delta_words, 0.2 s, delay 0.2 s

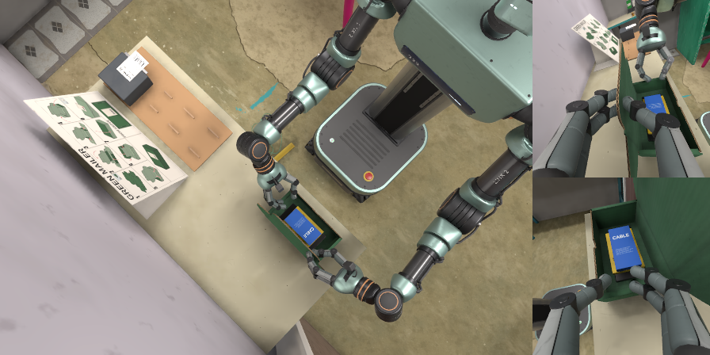R 69 1395 108, 43 70 -57, -82 4 -57, 25, tips 0 -22 145, 12 21 146, -12 19 145. L 135 1273 -56, -75 43 50, 66 39 65, 0, tips 0 9 145, 12 -8 148, -12 -5 146. Base. Camera 2337, 0 99 13, 100 0 0

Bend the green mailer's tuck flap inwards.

R right 1 down 10 away 2 tipaway 1 tipright 1 open 4t500500500i500500500m500508504 L right 10 down 10 away 10 tipnear 19 tipleft 20t500481489i500523489m500512494 B500500500
